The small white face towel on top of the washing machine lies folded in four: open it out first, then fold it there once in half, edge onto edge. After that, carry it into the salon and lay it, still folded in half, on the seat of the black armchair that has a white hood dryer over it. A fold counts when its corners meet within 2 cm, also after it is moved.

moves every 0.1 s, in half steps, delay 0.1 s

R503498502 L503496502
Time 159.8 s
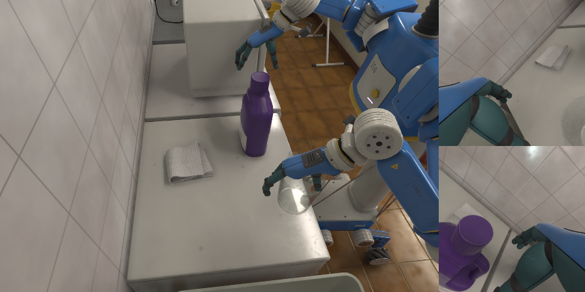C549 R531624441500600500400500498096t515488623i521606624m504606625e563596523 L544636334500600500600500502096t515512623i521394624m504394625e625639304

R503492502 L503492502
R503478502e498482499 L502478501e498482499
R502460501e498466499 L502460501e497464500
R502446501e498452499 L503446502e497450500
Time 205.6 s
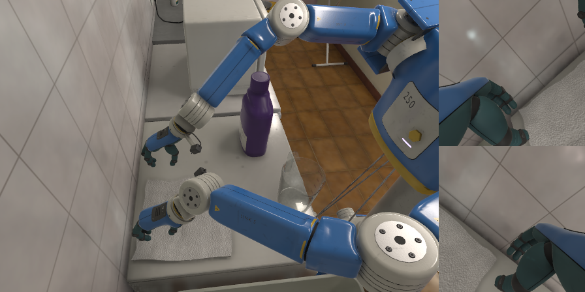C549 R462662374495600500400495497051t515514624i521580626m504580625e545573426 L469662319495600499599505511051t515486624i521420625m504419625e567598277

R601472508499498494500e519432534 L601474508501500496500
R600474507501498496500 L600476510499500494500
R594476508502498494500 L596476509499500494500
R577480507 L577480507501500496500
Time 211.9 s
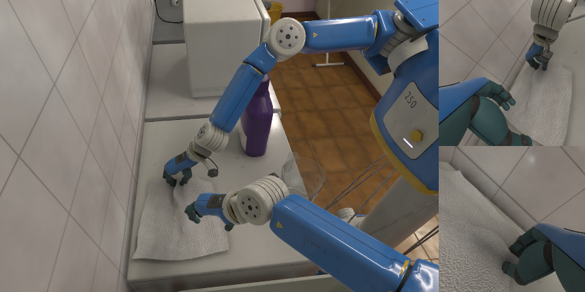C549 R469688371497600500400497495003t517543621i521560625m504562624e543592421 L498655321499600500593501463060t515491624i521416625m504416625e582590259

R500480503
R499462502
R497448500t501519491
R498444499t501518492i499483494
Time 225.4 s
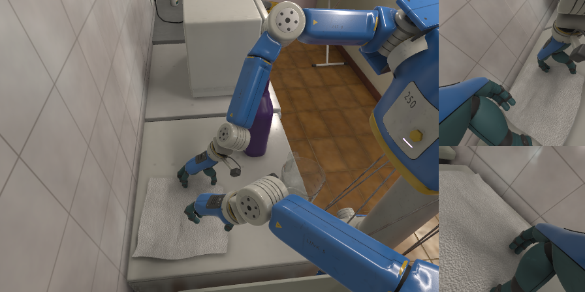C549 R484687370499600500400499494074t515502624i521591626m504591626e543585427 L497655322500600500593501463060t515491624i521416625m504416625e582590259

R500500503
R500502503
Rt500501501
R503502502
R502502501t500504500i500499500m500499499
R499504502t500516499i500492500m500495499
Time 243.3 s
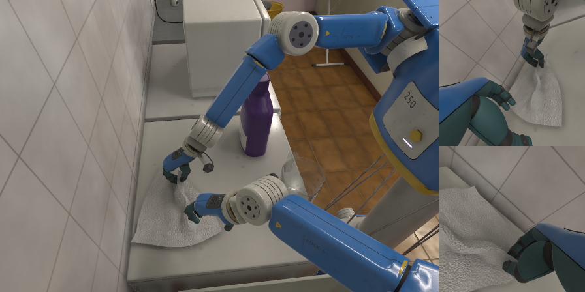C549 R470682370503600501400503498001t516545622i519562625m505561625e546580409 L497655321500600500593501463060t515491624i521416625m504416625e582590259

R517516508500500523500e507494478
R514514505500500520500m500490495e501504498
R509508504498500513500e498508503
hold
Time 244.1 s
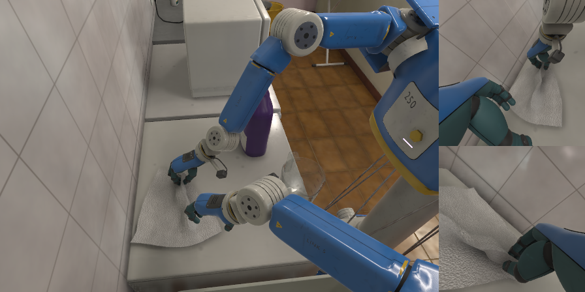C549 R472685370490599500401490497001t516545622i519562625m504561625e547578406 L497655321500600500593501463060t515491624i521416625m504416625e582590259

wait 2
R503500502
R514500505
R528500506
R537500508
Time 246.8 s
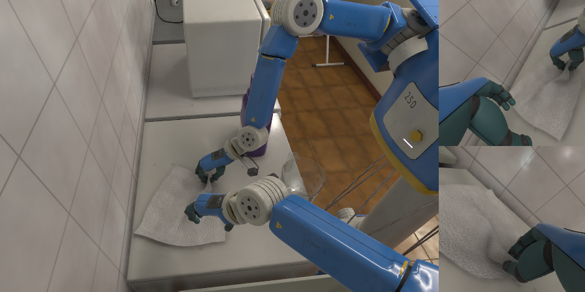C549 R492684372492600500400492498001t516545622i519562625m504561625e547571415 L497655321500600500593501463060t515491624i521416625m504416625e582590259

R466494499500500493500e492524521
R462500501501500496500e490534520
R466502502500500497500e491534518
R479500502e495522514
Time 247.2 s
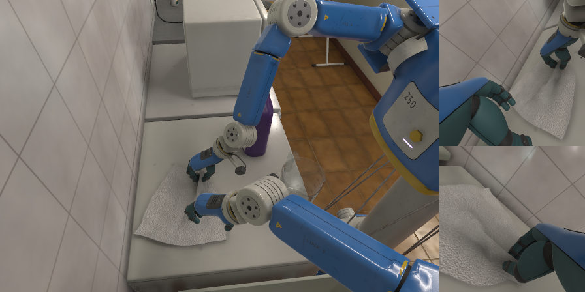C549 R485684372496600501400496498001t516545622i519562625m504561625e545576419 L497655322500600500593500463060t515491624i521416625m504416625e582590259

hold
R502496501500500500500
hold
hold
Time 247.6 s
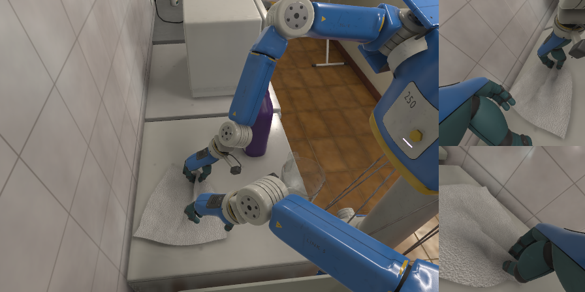C549 R484684372497600500400497498001t516545622i519562625m504561625e545577420 L497655321500600500593501463060t515491624i521416625m504416625e582590259

hold
R499498502t502519491i501482493m500493497
R499500502t500499499i502497498m500504499e497514510
R498500503t499475502i502514500m500515500e495520516
R498500503t499467502i502520500m500520500e496518515
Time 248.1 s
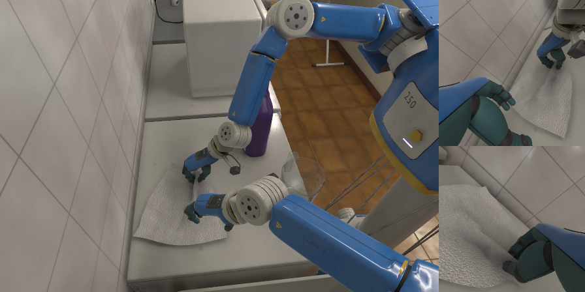C549 R484685372497600500400497498004t516543622i520562625m504563625e544578422 L497655321500600500593501463060t515491624i521416625m504416625e582590259

R495498504t499468502i501521501m500517501e497516510
R496498502t500484500i500510500e497516510
R496498502t500495500e497516510
R499500502e498514509
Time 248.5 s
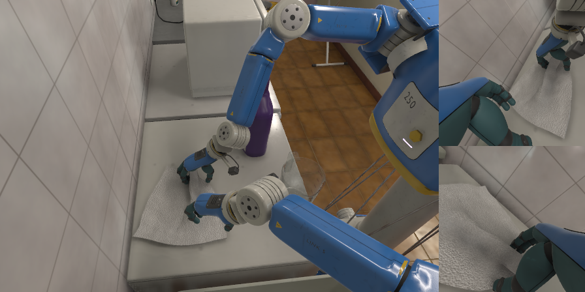C549 R482685372497600500400497498056t515511624i521583626m504582625e544581424 L497655321500600500593501463060t515491624i521416625m504416625e582590259

R498500503e498514503
R496498502e499510502
R496498502
R499500502
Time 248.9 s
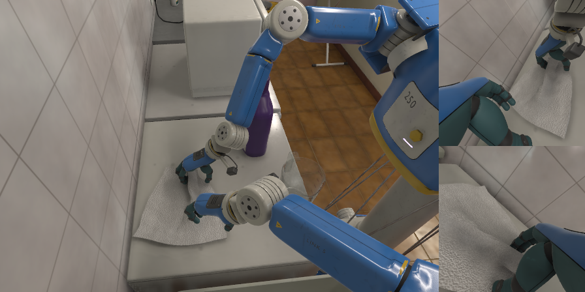C549 R481685372497600500400497498056t515511624i521582625m504582626e544582425 L497655322500600500593501463060t515491624i521416625m504416625e582590259

R499500502
R497500500
R496500502
hold
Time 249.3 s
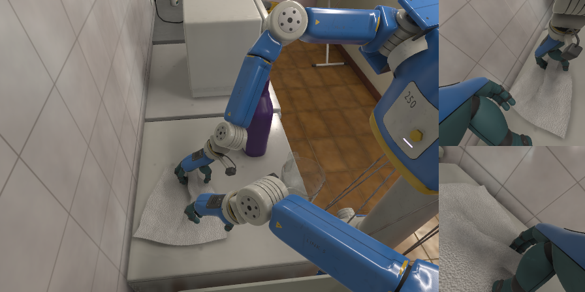C549 R480686372497600500400497498056t515511624i521582625m504582625e544583424 L497655322500600500593501463060t515491624i521416625m504416625e582590259

R498498503
R496498502
hold
R502498501
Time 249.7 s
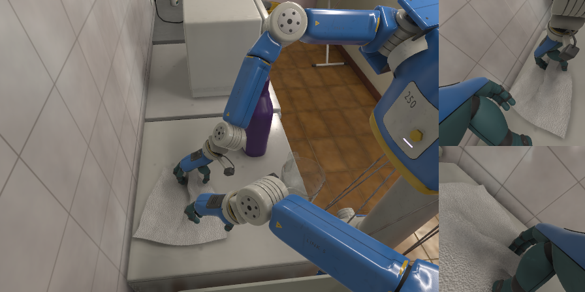C549 R479686372497600500400497498056t515511624i521582625m504582625e544584424 L497655322500600500593501463060t515491624i521416625m504416625e582590259

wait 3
Rm500500499
hold
R502500501
hold
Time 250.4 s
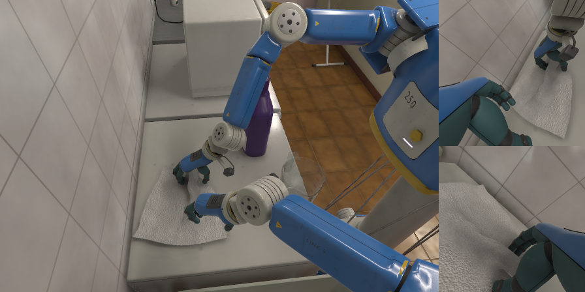C549 R480686372497600500400497498056t515511624i521582625m504582625e544584424 L497655321500600500593501463060t515491624i521416625m504416625e582590259

R502502501m500500501
hold
R503502502
Rt500498500i500503500m500503500
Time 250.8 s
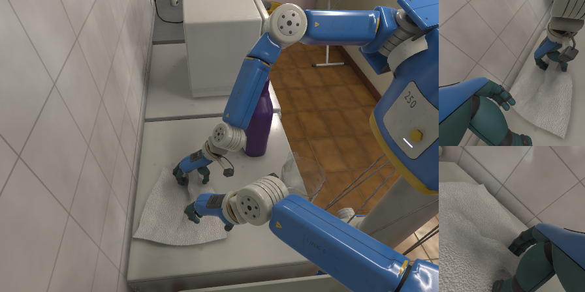C549 R479687372497600500400497498056t515511624i521582625m504582625e543584424 L497655322500600500593501463060t515491624i521416625m504416625e582590259

R503502502m500504500
R505502504t500497500i500503500m500505500
R508504503t500496500i500503500m500507501
R508502503t500496500
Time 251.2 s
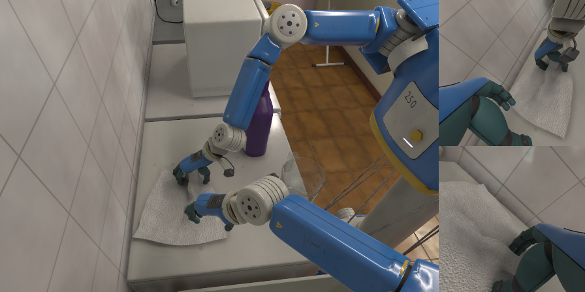C549 R480687372496600500400496498061t515509624i521585625m504585625e543585424 L497655321500600500593501463060t515491624i521416625m504416625e582590259

R508502503t500493500i500504500m501509501
R508504503
Rt500491500i500505500m500510500
R506504502t500492500m500508500
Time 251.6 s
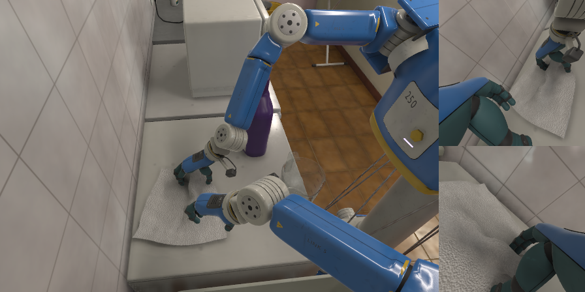C549 R481687372496600501400496498072t515503624i521589626m505592625e543584424 L498655321500600500593501463060t515491624i521416625m504416625e582590259

R508504503t500490499i500505500m500510499
R508504503t500491499i500506500m500509499
R508504503t501492499m500508499
R508504503t501493499i500505500m500508500
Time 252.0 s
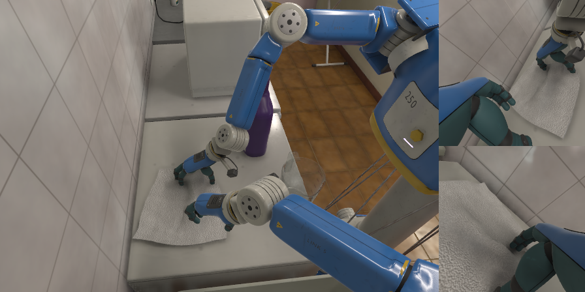C549 R482687372496600501400496498092t515492624i521597626m504602624e543584425 L498655321500600500593501463060t515491624i521416625m504416625e582590259

R508504503i500504500
R508502503t500496498i500505499m500506500
R509504502m500503500
R508504503t500499499i500498500m500501500
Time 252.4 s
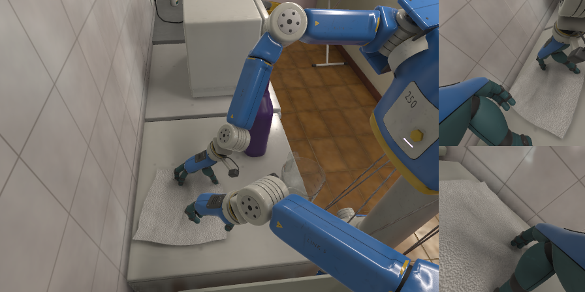C549 R483688372496600501400496498096t515487622i521602625m504609624e543584425 L498655322500600500593501463060t515491624i521416625m504416625e582590259

R508498503t500501501i500498501m500498501
R508492503i500501500m500497501
R508492503i500504499m500496501
Ri500504499
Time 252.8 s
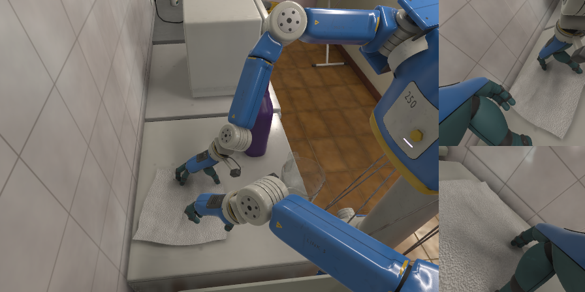C549 R484687372496600501400496498096t515487623i521602625m504609625e544583426 L497655321500600500593501463060t515491624i521416625m504416625e582590259

Rm500497501
hold
hold
R502494501
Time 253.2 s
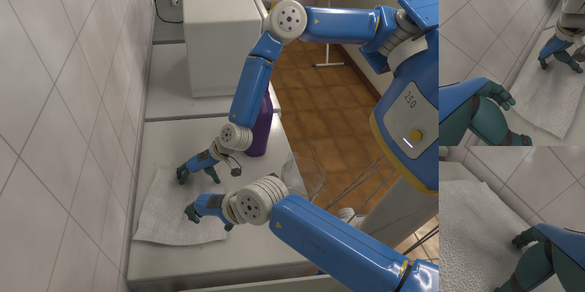C549 R484687372497600500400497498096t515487623i521606624m504607625e544583426 L497655322500600500593501463060t515491624i521416625m504416625e582590259

R502482501m499498500
R498468503t500506502i500492502m500493500
R488460506498502499500t500512502i500484502m500488500
R478460509498504499500t500511501i500485501m500488500
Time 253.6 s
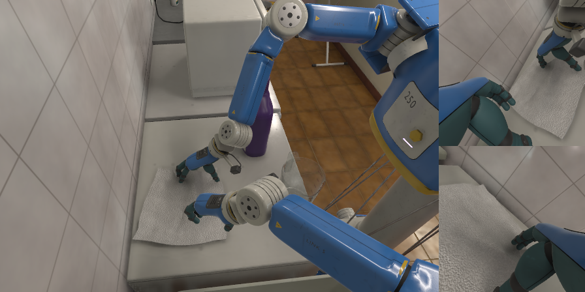C549 R483682373497600500400497498091t515493624i521598626m504600625e544580427 L497655321500600500593501463060t515491624i521416625m504416625e582590259

R470468513500506500500t500511500i500490500m500488500
R470478513500506500500t500509499i500499499m500495500
R481490508500504500500t500504500i500498500m500495500
Ri500501500m500499500
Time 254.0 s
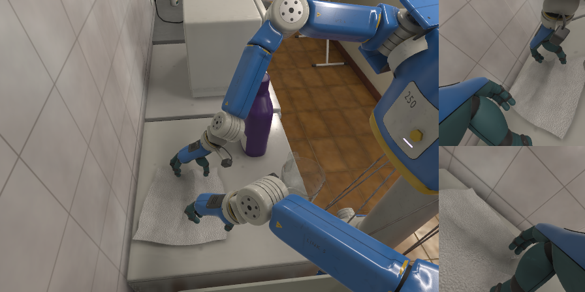C549 R478678374497600500400497502069t515505624i521589626m504589626e544579428 L497655321500600500593501463060t515491624i521416625m504416625e582590259

Rt500506500i500495500m500496499
Rt499500500i500501500m500500499
Rt500508500i500495500m500497500
R505500506503502502500t500499500i500501500m500501501
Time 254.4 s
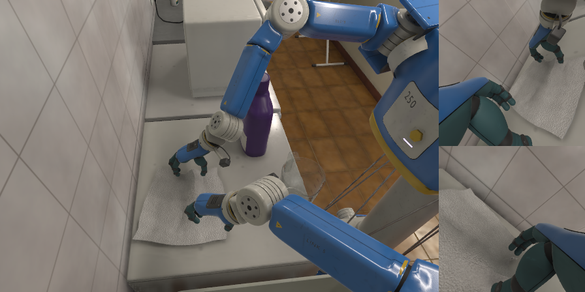C549 R478678374497600500400497502064t515507625i521587626m504587625e544579428 L497655322500600500593501463060t515491624i521416625m504416625e582590259

R507502510508506506500e500498483
R511504516513510510500m500501500
R513504520517512510500
R516506522520514510500
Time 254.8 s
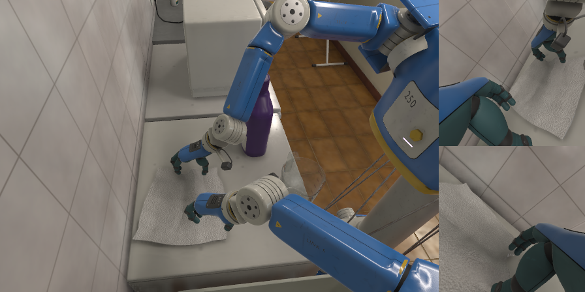C549 R479679377492599508401492507065t515507625i521587626m504587625e544578424 L497655322500600500593500463060t515491624i521416625m504416625e582590259

R516506522522516511500e499520482
R514510521520514510500e498528486
R513518520517512508500
R509524514511508506500
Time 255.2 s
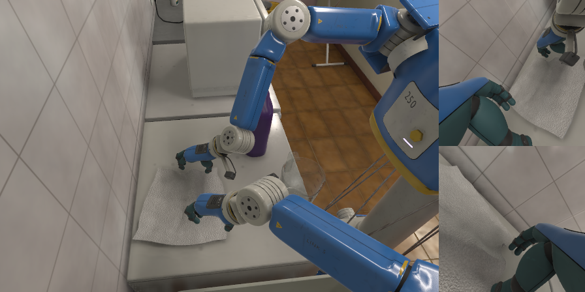C549 R481682382487597522403484515065t515507625i521587626m504587625e544582421 L497655321500600500593500463060t515491624i521416625m504416625e582590259

R505526506
R502520504502502501500
R503510502
hold
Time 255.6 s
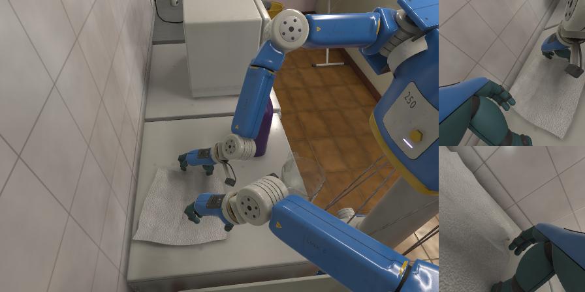C549 R482686382487596525403482517065t515507625i521587626m504587625e544586419 L497655321500600500593501463060t515491624i521416625m504416625e582590259

Rt500499500
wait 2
Rt500498500
R503500502t501498500
R515500504t501497500
R526502502
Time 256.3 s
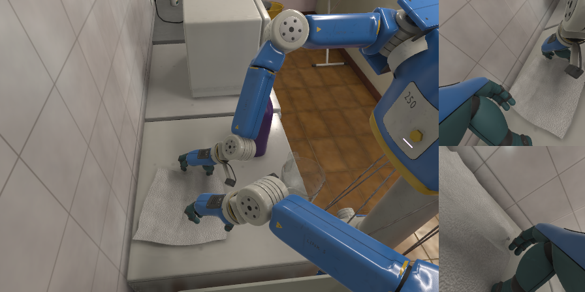C549 R482686382487596525403482517065t515507624i521587626m504587625e544586419 L497655321500600500593501463060t515491624i521416625m504416625e582590259

R534502501
R536502502
R536504502
R536504502t501496500
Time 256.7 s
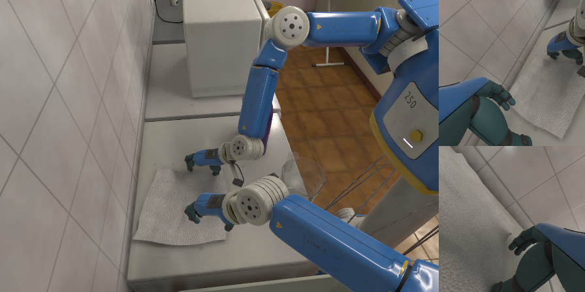C549 R489686382487596525403482517065t515507624i521587626m504587625e544584420 L497655321500600500593501463060t515491624i521416625m504416625e582590259

R536504502
R536504502
R523504502
R513504502
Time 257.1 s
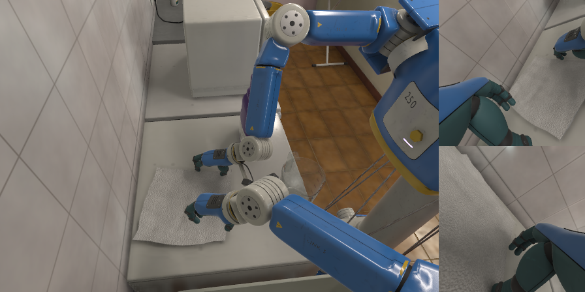C549 R494686382487596525403482517065t514507624i521587626m504587625e544583421 L498655321500600500593501463060t515491624i521416625m504416625e582590259

Rt502495499
hold
hold
R503488502t502495500 L499500504
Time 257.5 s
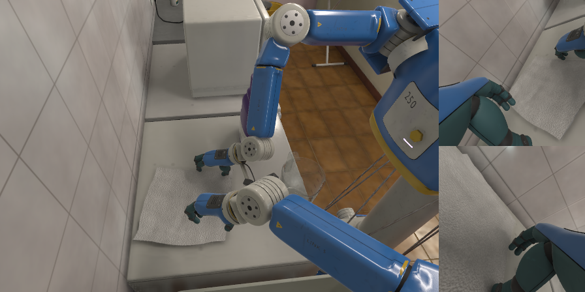C549 R494686382487596525403482517066t515507624i521587626m504587625e544583421 L497655321500600500593501463060t515491624i521416625m504416625e582590259

R502470501498498499500t502492500i500503500m500503500 L494504508500496500500t500505500i500494500m500495500
R492450497491496496500t502492500e504458521 L486512512500488500500t500506500m500494500
R485438494484492491500t499499501 L480518517499480502500i500495500
R479436492480490487500t499503501 L476524522500472503500
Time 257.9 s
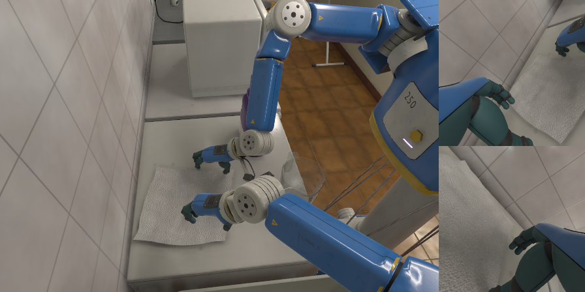C549 R493678381489598520402486515076t517499624i521590626m504590625e545576425 L495658323500600500595501470070t515496624i521411625m504410625e580592261

R476442492479490484500 L473524522500470503500
R479454492481492486500t499503500 L477518520499474502500
R485466494486496489500 L482512514499480502500
R494482498492498494500 L492506507499488502500
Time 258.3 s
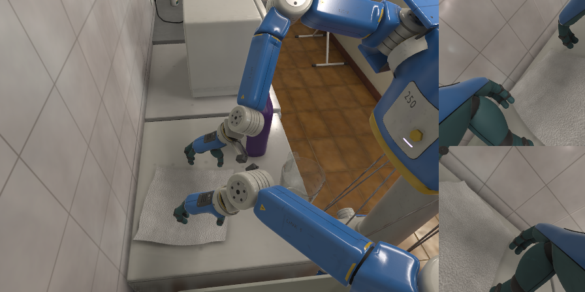C549 R489669378498600507401497511072t515503625i521590626m504590625e546571433 L490662327499600500599501487071t515496624i521410625m504410625e575596267

R500492500
hold
hold
hold
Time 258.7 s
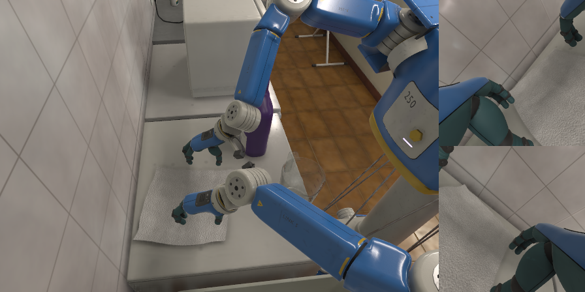C549 R489669378499600506401498511071t515503624i521590626m504590625e546571434 L489663327498600500599502489071t515496624i521410625m504410625e574596267

hold
Re500496493
Re505478474
Re509462454
Re513456442
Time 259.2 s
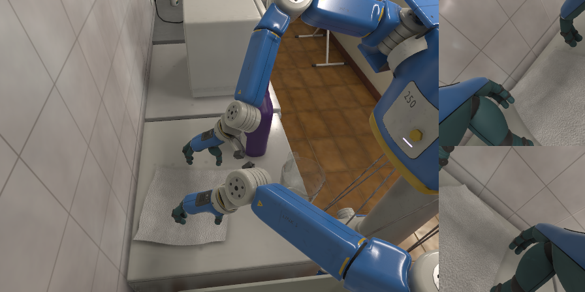C549 R489669378499600506401499510071t515503624i521590626m504590625e547567429 L489663327498600500599502489071t515496624i521410625m504410625e574596267

Re516456435
Re520462430
Re522466427
Re519476437
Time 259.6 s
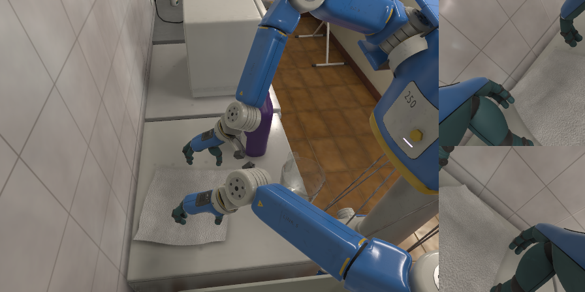C549 R489669378499600506401498511071t515503624i521590626m504590625e551558416 L489663327498600500599502489071t515496624i521410625m504410625e574596267

hold
hold
hold
hold
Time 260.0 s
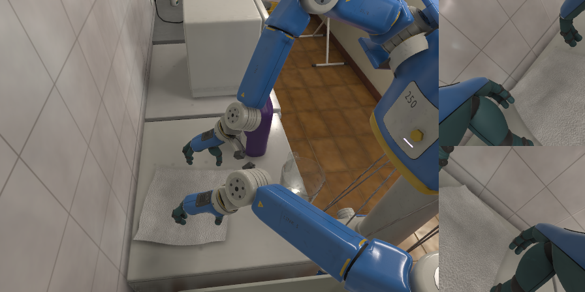C549 R489669378499600506401498511072t515503624i521590626m504590625e552557411 L489663327498600500599502489071t515496624i521410625m504410625e574596267

R495506504 L489510504
R486516502e487530508 L475526504500498500500
R473530502499498502500e477550518 L456548505
R464540505e474562525 L444560505500498500500
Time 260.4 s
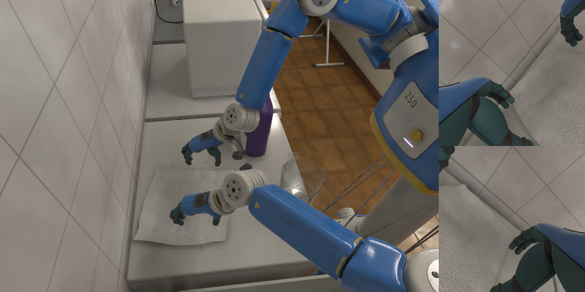C549 R487671378499600506401498510072t515503624i521590626m504590625e550561413 L486666327498600500599502490071t515496624i521410625m504410625e572600271

R464544505e472572524 L442566507500498500500
R468544506e478570523 L448562506500496500500
R479538504e482564521 L465550504
R490534503e484560521 L482542501
